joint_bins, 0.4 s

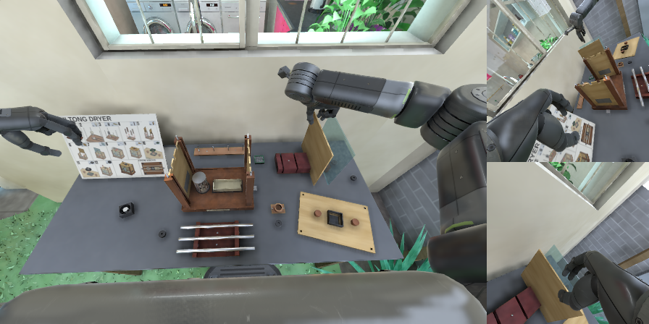R joints 91 37 -96 94 49 -108 116, 539 -274 308, 7 -16 -99, 44 -88 17, 26, tips 15 26 125, 24 67 125, 6 67 125, -10 40 66, -21 39 60. L joints 93 94 -87 94 131 -69 -61, 379 449 372, 12 -17 -98, -56 80 -20, 40, tips 15 -19 124, 24 -74 126, 6 -74 125, -10 -40 66, -22 -39 60. Torso joints 371. Base. Head -2 54. Camera 66 -1 713, 59 -2 -81, -3 -100 0

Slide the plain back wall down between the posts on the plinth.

135 121 106 86 151 128 156 68 128 128 128 128 128 128 128 128 128 128 128 128 128 128 128 127 128 127 128 128 129 127 105 128 128 128 128 128 128 128 128 128 128 128 128 128 128 128 129 128 128 128 128 128
